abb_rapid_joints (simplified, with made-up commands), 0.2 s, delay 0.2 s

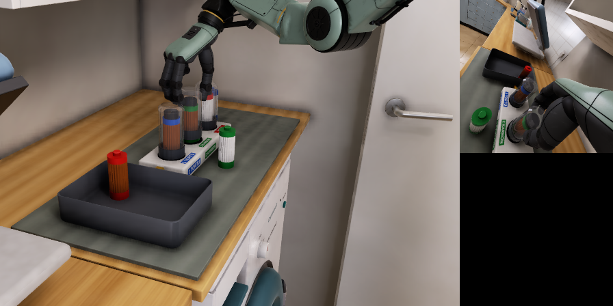R joints 14 42 59 38 -101 -88, 704 -33 157, 1 0 -100, 17 99 0, 48, tips 21 20 149, 31 87 150, 8 88 150, -13 51 67. Torso joints 825. Camera -35 692 474, 59 -70 -41, -75 -66 4
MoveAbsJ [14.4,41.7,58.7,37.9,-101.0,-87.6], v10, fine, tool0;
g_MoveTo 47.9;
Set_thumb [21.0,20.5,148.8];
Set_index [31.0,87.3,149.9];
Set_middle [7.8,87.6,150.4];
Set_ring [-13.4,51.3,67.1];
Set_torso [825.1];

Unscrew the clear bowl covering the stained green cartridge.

MoveAbsJ [14.6,41.9,58.5,37.9,-100.6,-86.9], v20, fine, tool0;
g_MoveTo 34.8;
Set_thumb [20.5,23.0,148.7];
Set_index [31.0,86.4,149.9];
Set_middle [7.4,86.4,150.4];
Set_ring [-13.4,50.5,67.7];
